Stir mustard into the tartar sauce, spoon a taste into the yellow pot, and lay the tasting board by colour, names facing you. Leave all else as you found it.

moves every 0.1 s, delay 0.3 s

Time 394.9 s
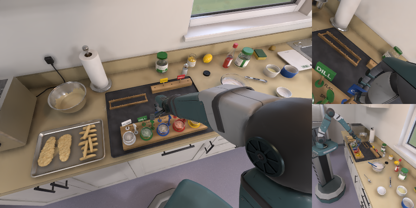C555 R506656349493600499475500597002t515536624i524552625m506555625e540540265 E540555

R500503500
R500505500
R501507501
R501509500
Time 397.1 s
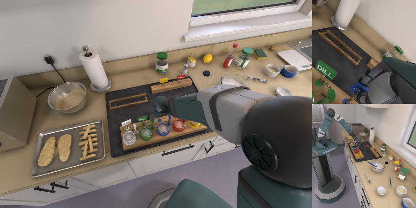C555 R506658349493600498475500597002t515537624i524552626m506555625e540541267 E540555

R500501500
R500501500
R500503500
R501505500
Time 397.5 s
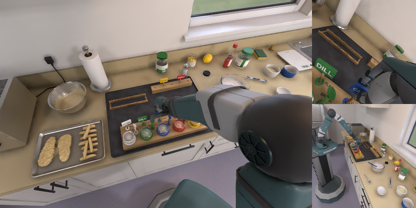C555 R506659349493600499475500597002t514536624i525552626m506555625e540541268 E540555

R501507500t504513496i497491496
R500508500
R500505500
hold
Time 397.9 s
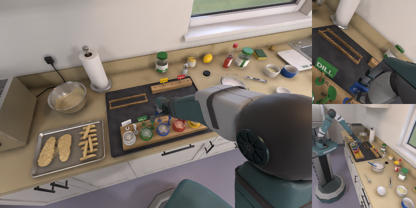C555 R506660349493600499475500597002t514536624i525552626m506555625e539542269 E540555

hold
Rt504510497i498493497m500496498
Rt501504499i499498499m500499499
Rt500499500i500501500m500501500
Rt500497500i500503500m500503500
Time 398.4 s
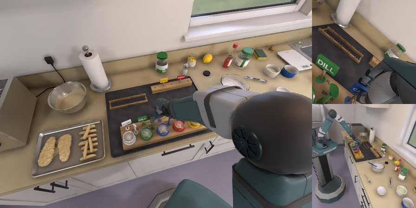C555 R506663349493600499475500597002t515536624i524552625m506555625e539543270 E540555

Rt500495500i500505500m500505500
Rt500485500i501518500m500514500
Rt500489500i500516500
Rt501493500
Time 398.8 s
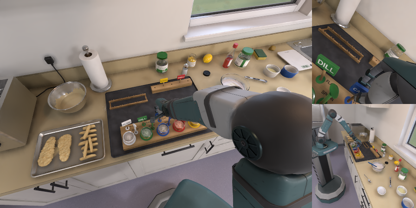C555 R506663349493600499475500597006t514534624i524554626m507557625e539543270 E540555

Rt501499500i499503500
hold
hold
R500496500
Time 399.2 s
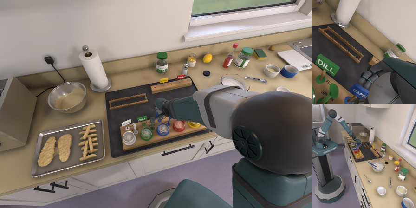C555 R506663349493600499475500597032t515523624i524570626m507570625e539543270 E540555

R500490500
R501480501500501500500
R502472504
R507471512500502500500
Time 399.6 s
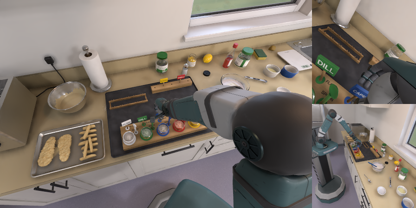C555 R506662349493600498475500597032t515523624i524570626m507570625e539542270 E540555

R512475523500502499500
R518484535500503498500
R522492544500504498500
R524497548501505499500
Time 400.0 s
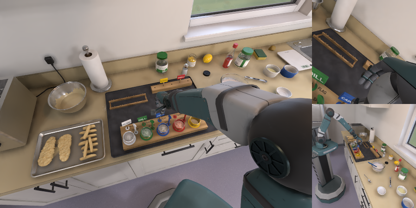C555 R508651353493600499477500597032t515523624i524570626m507570625e541539265 E540555

R525499549501505499500
R526500549501505499500
R526500549501505499500
R526500549501504499500
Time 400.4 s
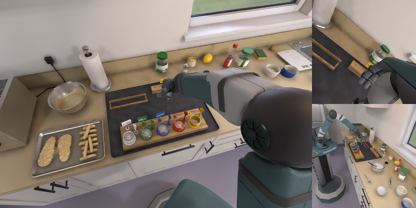C555 R516648370496600499483500599032t515523624i524570626m507570625e543543272 E540555

R526500549501504499500
R526500549501504499500
R525500548501503499500
R524501546501502499500
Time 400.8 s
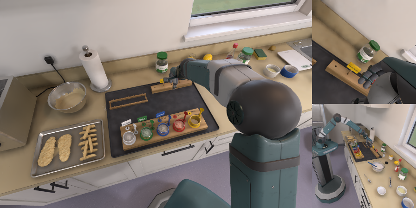C555 R526648390497600499489500599032t515523624i524570626m507570625e545552284 E540555

R523503542501502499500
R517506532501501499500
R512508521501501499500
R506505510
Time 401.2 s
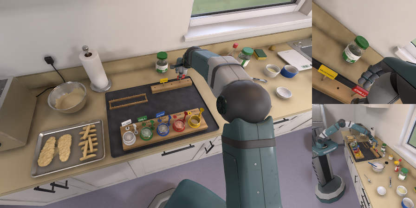C555 R536648410499600499494500600032t515523624i524570626m507570625e548565296 E540555

R502502503
hold
R500500500
hold
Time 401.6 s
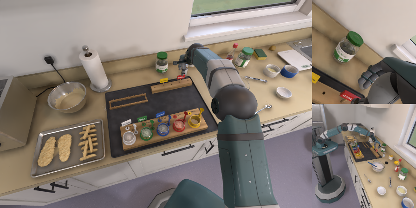C555 R540651417500600500495500600032t515523624i524570626m507570625e550576303 E540555

hold
R500506500
R501512500
R501518500
R501519501
R500519500
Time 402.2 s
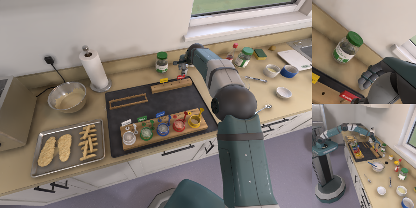C555 R540651418500600500495500600032t515523624i524570626m507570625e550577303 E540555

R500516500
R500509500
R500503500
hold
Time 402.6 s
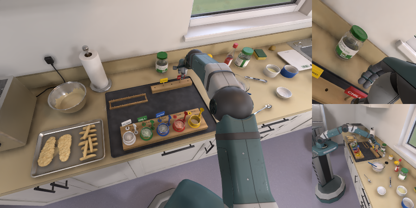C555 R540659418500600500495500600032t515523624i524570626m507570625e550580305 E540555

hold
Rt500506500i500494500m500495500
hold
Rt500506500i500494500m500495500
Rt500505500i500494500m500495500
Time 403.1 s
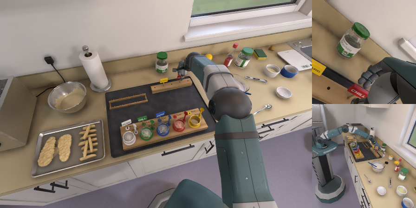C555 R540662418500600500495500600032t515523624i524570626m507570625e550581305 E540555

Rt500504500i500494500m500495500
Rt500504500i500493500m500495500
Rt500504500i500493500m500495500
Rt500505500i500493499m500495500
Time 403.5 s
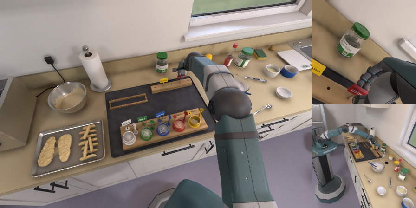C555 R540662418500600500495500600017t515530624i524562626m507564625e550581305 E540555

Rt500505500i500493499m500495500
Rt499505500m500495500
Rt500502499i499499499m500499499
Rt500507497i498497498m499498498
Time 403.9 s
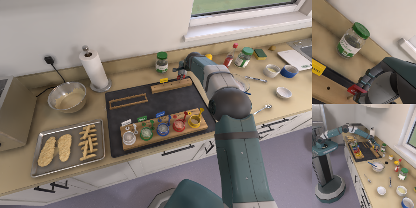C555 R540662418500600500495500600006t516535625i524554626m507558625e550581305 E540555

Rt501513495i498495498m499496497
Rt502516494i498493497m499494497
R500498500t502514495
R500494500i498492497
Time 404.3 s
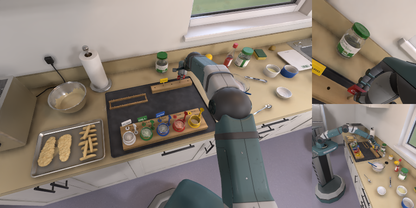C555 R540662418500600500495500600004t515536624i524553625m506556625e550581305 E540555

R500487499
R500479499
R499476493
R497477483500499500500
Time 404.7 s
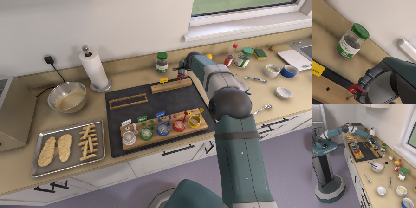C555 R540660418500600500495500600002t515537624i524553625m506556625e550580305 E540555

R494482468
R490489455499498500500
R488496446499497500500
R487500443499497500500
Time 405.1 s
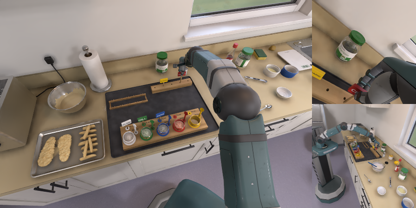C555 R539651413500600501494499600002t515537624i524553626m506556625e550573301 E540555

R486501442500497500500
R486502442499496500500
R486502442499496500500
R486502443499496500500
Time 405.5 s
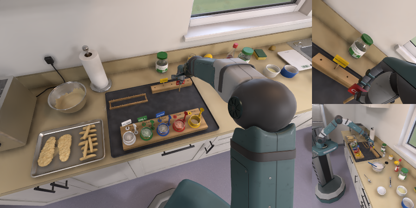C555 R534650392500600501491499600002t515537624i524553626m506556625e549556288 E540555

R488503446499496500500
R491505452499497500500
R494507465499498500500
R498510479
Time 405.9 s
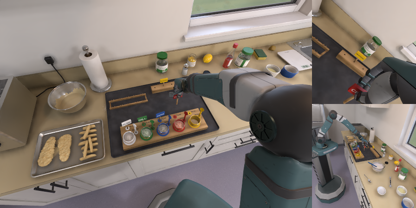C555 R529650368500600501485499599002t515537624i524553626m506556625e548544274 E540555

R500510491
R500506497
Rt501513496
hold
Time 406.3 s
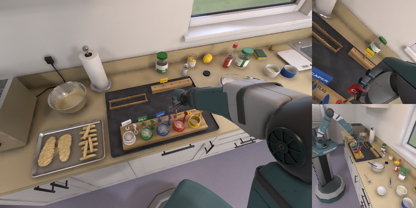C555 R528654356500600501483499598002t515537624i524553626m506556625e547539266 E540555

hold
R499501500
R498503499
R497504499500499500500
R498505499
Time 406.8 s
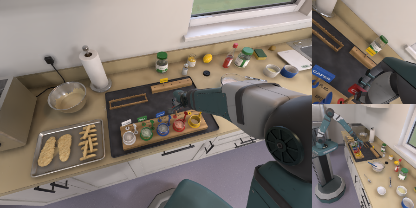C555 R528654355500600500483500598002t515537624i523553625m506556625e547539266 E540555

R499503500
hold
R500500500
hold
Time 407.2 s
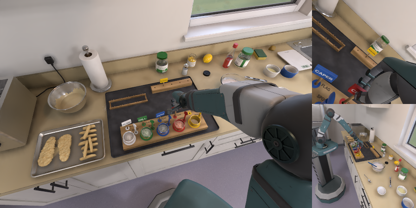C555 R527656355500600500482500598002t515537624i524553625m506556625e547540267 E540555

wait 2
R500501499
R500502499
R500504500
R501505500
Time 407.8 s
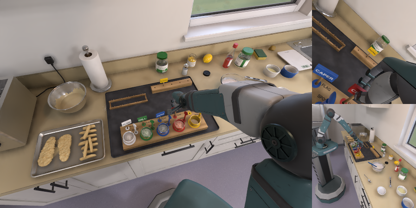C555 R527656355500600500482500598002t515537624i524553625m506556625e547540267 E540555

R501506500
R500506499
R500506499
R500504500
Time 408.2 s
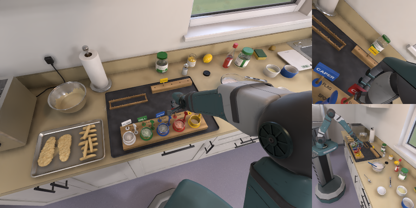C555 R527658355500600500482500598002t515537624i524553625m506556625e547540268 E540555

hold
hold
hold
Rt500506498i499495498m500498499
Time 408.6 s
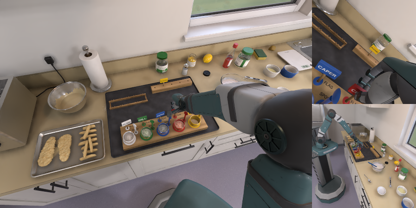C555 R527660355500600500482500598002t515537624i524553625m506556625e546541270 E540555

Rt500501500i500499500m500499500
Rt500498500i500502500m500502500
Rt500496500i500505500m500504500
Rt500490500i501514500m500511500
Rt500486500i500517500m500513500
Rt500491500i500512500m500510500
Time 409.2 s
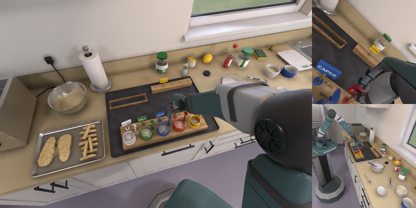C555 R527660355500600500482500598005t515535624i524554626m506557625e546541270 E540555

hold
hold
hold
R500498500
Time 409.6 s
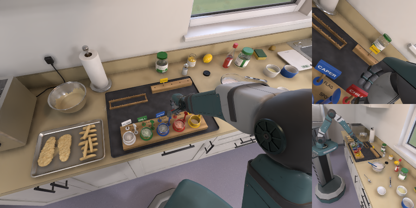C555 R527660355500600500482500598031t515524624i524569626m506569625e546541270 E540555

R500493500
R500486502
R499477506501499499500
R496475517501496497500
R492478530502493495500
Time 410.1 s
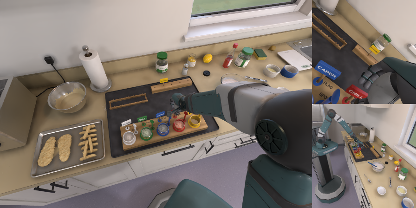C555 R527659355500600500482500598033t515523624i524570626m506571625e546541269 E540555

R489486541502491494500
R487492548502490493500
R486496551503489493500
R486499552504489493500
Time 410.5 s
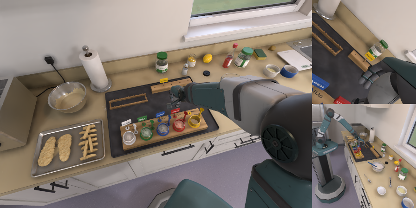C555 R525650362503600502476499597033t515523624i524570626m506571625e546540268 E540555

R487500552504490493500
R487500552503491494500
R487501550503491494500
R487503547503491494500
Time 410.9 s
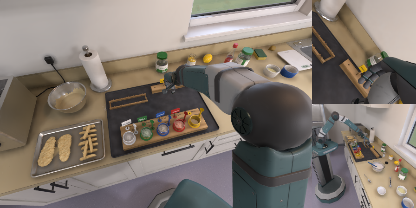C555 R520648382513599506462499592033t515523624i524570626m506571625e543549280 E540555

R489505539503493495500
R493508527503495497500
R496508514503497498500
hold
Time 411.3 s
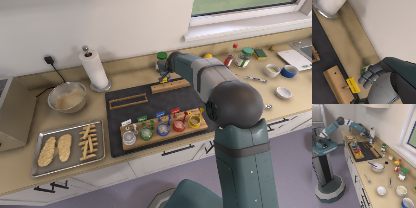C555 R515648402521597511450501587033t515523624i524570626m506571625e540563293 E540555

hold
R500500500500500500500
hold
hold
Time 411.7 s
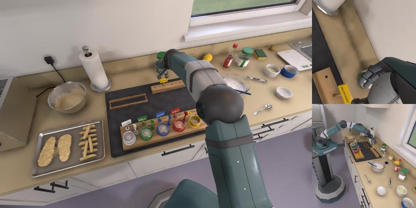C555 R513651410523596515446500584033t515523624i524570626m506571625e538571298 E540555

hold
R500505500
R500511500
R500518500
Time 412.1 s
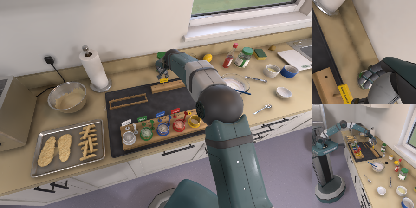C555 R513651410523596515446500584033t515523624i524570626m506571625e538571299 E540555

R500520500
R500519500
R500516500
R500510500
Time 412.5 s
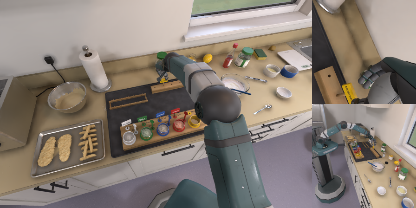C555 R513656410523596515446500584033t515523624i524570626m506571625e538572299 E540555

hold
hold
hold
Rt500505500i500494500m500496500
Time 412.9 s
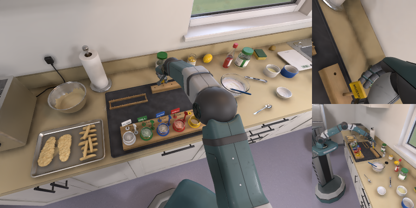C555 R513662410523596515446500584033t515523624i524570626m506571625e537575301 E540555

hold
Rt500505500i500494500m500496500
Rt500504500i500494500m500496500
Rt500504500i500494500m500496500
Rt500504500i500494499m500496500
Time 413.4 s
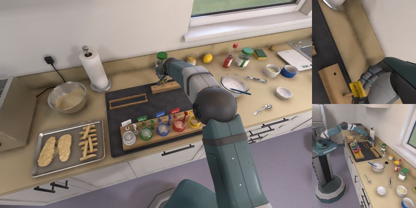C555 R513662411523596515446500584024t515527624i524565626m506567625e537575301 E540555

Rt500504500i500494499m500496500
Rt500504500i500494500m500496500
Rt500504500m500496500
Rt500504500i500495500m500496500
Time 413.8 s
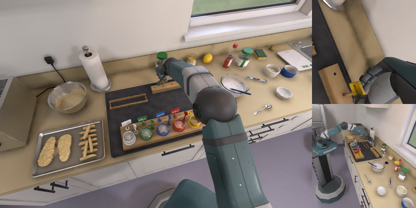C555 R513662411523596515446500584014t515531624i524559625m506563625e537575301 E540555

Rt500505500i500496500m500496500
Rt501500500i500499500m500496500
Rt500502499i499498499m501500500
Rt501508497i498496498m500498498
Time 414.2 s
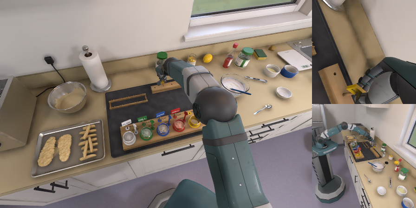C555 R513662411523596515446500584006t515535625i524553626m506558625e537575301 E540555

Rt501514496i498493498m500497498
Rt502516495i498492497m499494497
R500498499
R500494499i498491496
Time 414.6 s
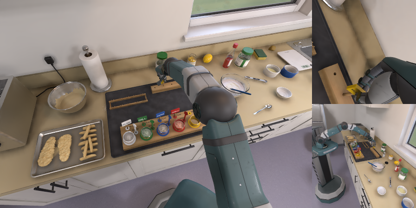C555 R513662411523596515446500584004t515536624i524553626m507557625e537575301 E540555

R501488500
R501480500
R504477495
R509476487500501500500
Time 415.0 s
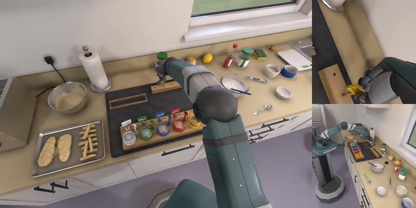C555 R513660410523596515446500584002t515537624i524553626m506557625e537575301 E540555

R517481476500502500500
R525488466500503500500
R531496458499504500500
R534500455499504500500
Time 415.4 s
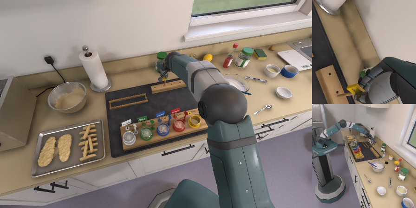C555 R515651407523596515447500584002t515537624i524552626m506557625e539569297 E540555

R535501454500504500500
R535502454500505500500
R535502454499505500500
R535502455499506500500
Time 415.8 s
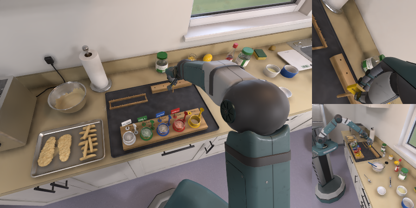C555 R527650390524596514451499587002t515537624i524552626m506557625e544554286 E540555

R533503458499505500500
R528505462499505500500
R520507471
R512510483499502500500
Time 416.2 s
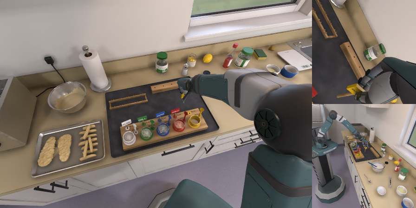C555 R541650371524596513458499591002t515537624i524552626m506557625e549544274 E540555

R506510493
R503506498
hold
hold
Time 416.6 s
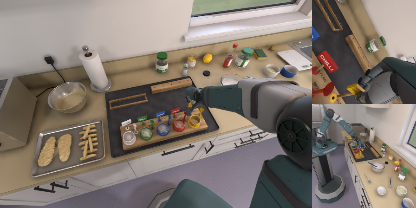C555 R548654361525596511462499592002t515537624i524552626m506557625e552540268 E540555

hold
R500501501
R500503500
R500504500
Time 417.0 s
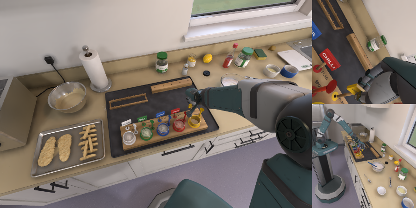C555 R548655361525596511462500592002t515537624i524552626m506557625e552540268 E540555

R500504500
R500503500
hold
hold
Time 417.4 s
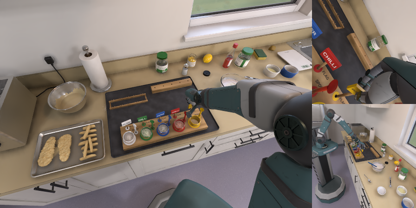C555 R548656361525596511462500592002t515537624i524552626m506557625e552540269 E540555

hold
R500500500
R499501500
R499503500
R500505500
R501508500
R501509500
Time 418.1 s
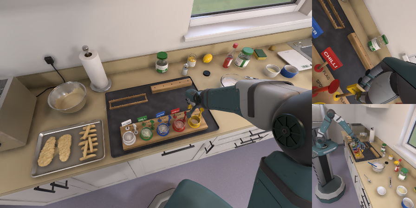C555 R548657361525596511462500592002t515537624i524552626m506557625e552541270 E540555

R500506500
hold
hold
hold
